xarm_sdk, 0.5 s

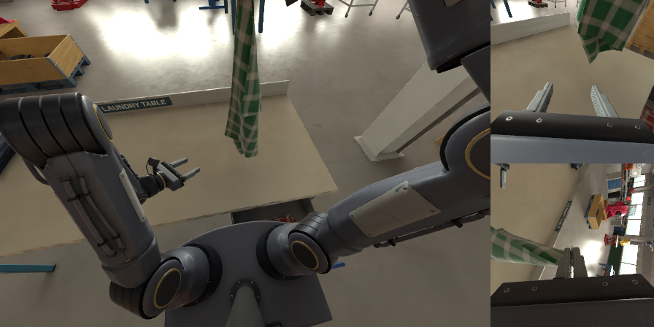R 480 -108 1486, 56 66 -50, 33 38 86, 4. L 429 133 1003, 59 -70 -41, -76 -64 0, 65. Base. Head -12 57. Camera 41 -14 1569, 53 -11 -84, -20 -98 0
right.set_servo_cartesian([479.9, -108.4, 1485.9, 120.1, -0.3, 139.4])
right.set_gripper_position(27)
left.set_servo_cartesian([429.2, 133.3, 1002.8, 179.6, -65.9, -49.5])
left.set_gripper_position(499)
base.move(0.0, 0.0, 0.0)
head.move(-11.6, 57.4)

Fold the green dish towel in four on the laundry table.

right.set_servo_cartesian([475.8, -104.8, 1479.4, 120.1, -0.2, 155.3])
right.set_gripper_position(46)
left.set_servo_cartesian([429.1, 133.5, 1002.9, 179.6, -65.9, -49.5])
